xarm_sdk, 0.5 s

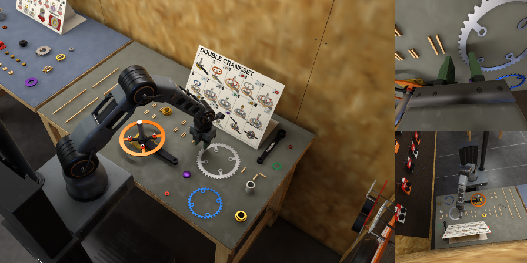R 489 -203 54, -1 0 -100, -3 -100 0, 31. Base. Camera -281 -723 1273, 51 36 -78, 58 -82 0
arm.set_servo_cartesian([489.2, -202.7, 54.4, 179.9, 0.3, -1.7])
arm.set_gripper_position(282)
base.move(0.0, 0.0, 0.0)

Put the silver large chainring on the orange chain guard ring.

arm.set_servo_cartesian([489.0, -203.6, 42.4, 179.7, 0.0, -1.8])
base.move(0.1, 0.0, 0.0)
